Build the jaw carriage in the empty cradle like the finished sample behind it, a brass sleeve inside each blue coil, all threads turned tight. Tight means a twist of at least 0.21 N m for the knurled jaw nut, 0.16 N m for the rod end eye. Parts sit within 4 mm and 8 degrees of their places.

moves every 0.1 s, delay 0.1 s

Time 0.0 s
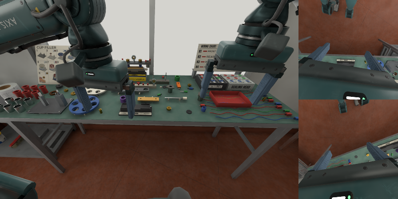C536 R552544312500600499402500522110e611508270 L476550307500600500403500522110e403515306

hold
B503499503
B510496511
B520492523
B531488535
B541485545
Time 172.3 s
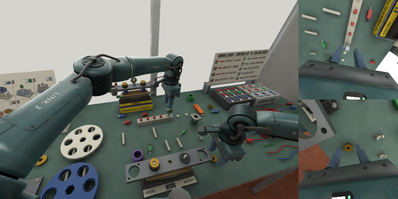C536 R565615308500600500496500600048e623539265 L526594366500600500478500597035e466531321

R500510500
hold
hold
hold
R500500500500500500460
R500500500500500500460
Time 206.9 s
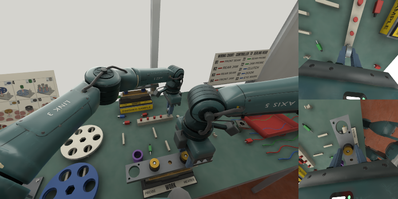C536 R530588297501600499521499402039e602514281 L529602366500600500478500598016e469535321

R533478498500487500500 L499472483500523500500
R545488498500484500500 L498478479500529500500
R550497497500482500500 L498482478500531500500
R551501498500481500500 L498485477499531500500e487486501
R551502498500480500500 L498486477500531500500
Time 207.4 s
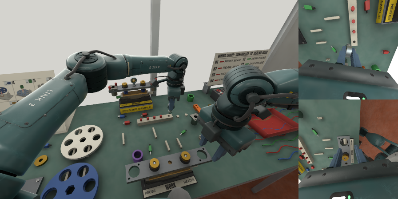C536 R550581296500600499545499411039e620518264 L529590357500600501523499597016e461527322

R551502498500480500500 L498487477500531500500
R551501497500480499500 L498488478500531501500
R551501498501481499500e519512458 L498489478500531501500
R549501498501482500500 L498490477500531500500
R540501498500485500500 L498491477499531500500
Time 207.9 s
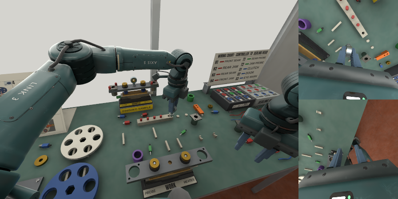C536 R580581295500600500575500434039e632526241 L527584343500600501577500564016e455522322

R528501499500488499500 L498492477499531500500
R515500500 L498492478500531500500
R505500500 L498493478500531500500
L498494477500531501500
R500500500500500500500 L498496477500531501500
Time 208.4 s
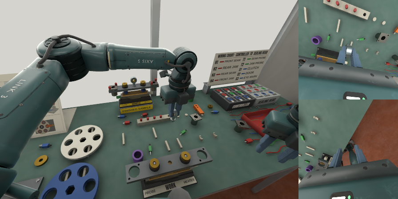C536 R588582294500600500582500442039e634528235 L526580331500600500599500512016e451520322

L498497477500531500500
L498497478499531500500
L498498478499531500500
L498499477500531500500
L498500477500531500500
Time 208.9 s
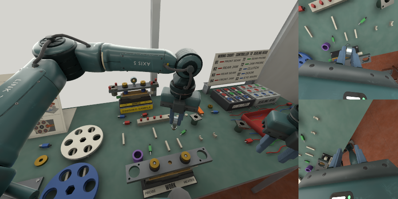C536 R588582294500600500582500443039e634528235 L525579319500600500590500456016e449521322

L498500478500531500500
L498502478500531500500
L498503477500531501500
L498503477500531501500
L498503478500530500500
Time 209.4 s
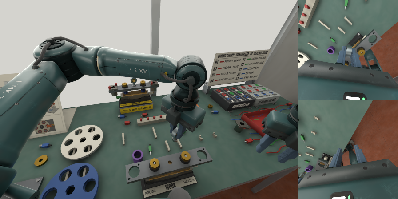C536 R588582294500600500582500443039e634528235 L524580308499600501556501417016e450522323

L498503482500526500500
L499502486500520500500e502500500
L500501492500511500500e503498499
L500500496500504500500
hold
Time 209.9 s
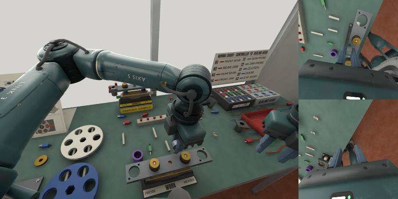C536 R588581294500600500582500443039e634528235 L523581301500600501523501403016e451523323

hold
hold
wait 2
L495500494
L489501487499501500500
L487501484
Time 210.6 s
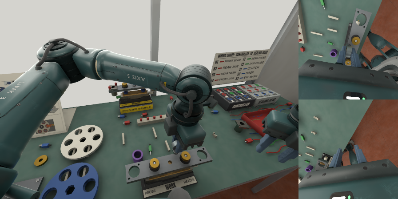C536 R588581294500600500582500443039e634528235 L521581298500600501522501403016e449522323

L489502486499500500500
L494503492
L498504497
L499505500
L500506500
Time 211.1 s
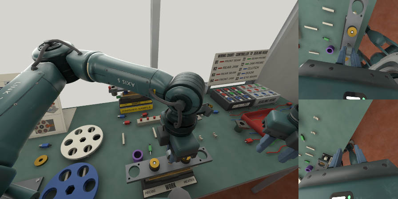C536 R588581294500600500582500443039e634528235 L518583294500600500522500402016e448523323

L500504500
hold
hold
L500503500500522500500
L500503500500544500500
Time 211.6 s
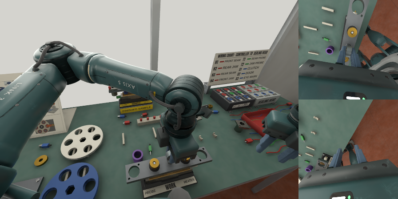C536 R588581295500600500582500443039e634528235 L518583295500600500511500401016e448524323

L500502500500554500500
L500502500500555500500
L500502500500555500500
L500502500500555500500e500505501
L500502500500555500500
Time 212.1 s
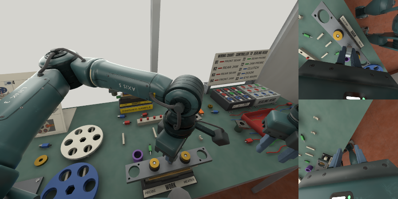C536 R588581295500600500582500443039e634528235 L518584294500600500423500436016e448528324

L500502500500555500500
L500502500500555500500
L500502500500555500500
L500501500500555500500
L500501500500555500500
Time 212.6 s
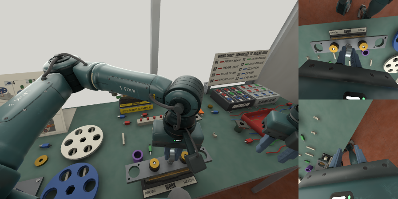C536 R588582294500600500582500443039e634528235 L518584294500600500404500529016e448532324

L500501500500555500500
L500501500500555500500
L500501500500554500500e501503500
L500501500500554500500
L500501500500554500500
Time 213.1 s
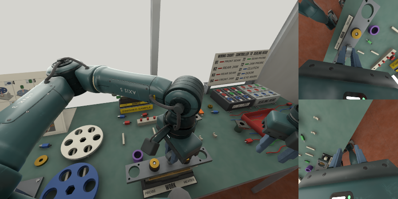C536 R588582294500600500582500443039e634528235 L518584294500600500482500598016e449534324

L500501500500551500500
L500501500500532500500
L500501500500512500500
hold
hold
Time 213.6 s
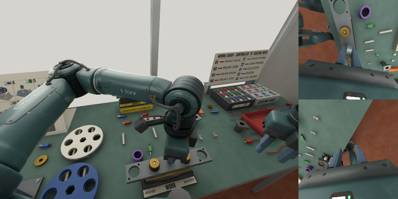C536 R588582295500600500582500443039e634528235 L518584294500600500521500598016e449535324

L500501499500500500527
hold
hold
hold
hold
